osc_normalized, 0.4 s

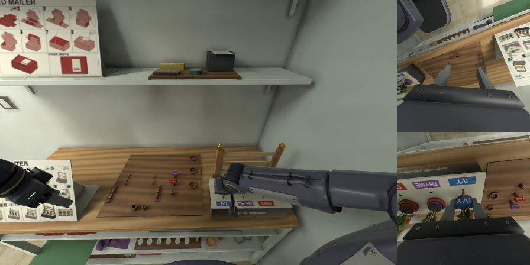R 382 -119 164, 34 0 -94, 0 100 0, 39. L 273 418 323, 23 -11 -97, 42 91 0, 63. Base. Camera 59 0 720, 81 -1 -59, -1 -100 0

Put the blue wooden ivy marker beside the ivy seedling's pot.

[-0.004, -0.002, -0.062, 0.000, 0.000, 0.000, 0.99, 0.000, 0.000, 0.000, 0.000, 0.000, 0.000, -0.14, 0.000, 0.000, 0.000]
